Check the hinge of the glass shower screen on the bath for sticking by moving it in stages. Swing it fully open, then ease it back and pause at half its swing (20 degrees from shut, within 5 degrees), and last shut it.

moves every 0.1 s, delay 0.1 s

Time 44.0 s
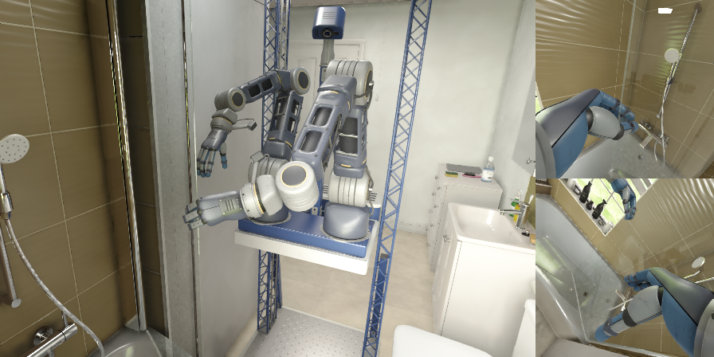C517 R466566485500600500459500409081t513490603i518589604m503590605r489590602e526504570 L467566404434551555569511572001t513469604i517455604m503454604r489455602e549501453

L528500525502495498500
L531500529502495498500
L531499530502495498500
L529499531502495498500
L527500531501495498500
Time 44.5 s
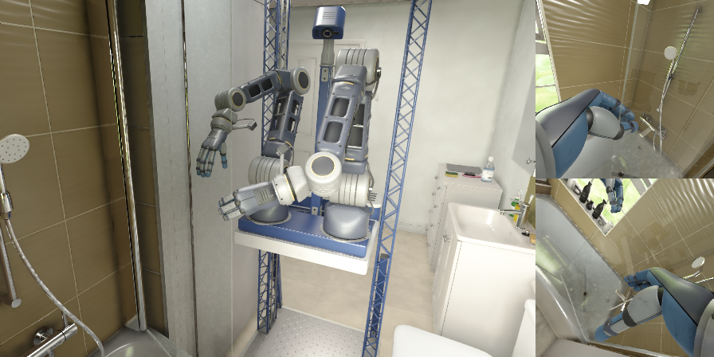C517 R466566485500600500459500409081t513490603i518589604m503590605r489590602e526504570 L482566417431552550562507578001t513469605i517455604m503454604r489455602e557494467

L525500529501495499500
L520499526502496499500
L514499520
L510500514501499499500
L508500511500498499500
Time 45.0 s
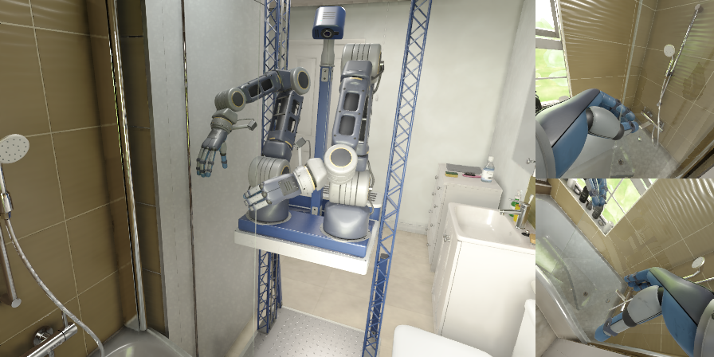C517 R466566485500600500459500409081t513490603i518589604m503590605r489590602e526504570 L493566429428552546556504583001t513470605i517456604m503455603r489456602e563490483

L507499510500498499500
L506499510
L505500508501499500500
L504500507i500506498
Lt500494498
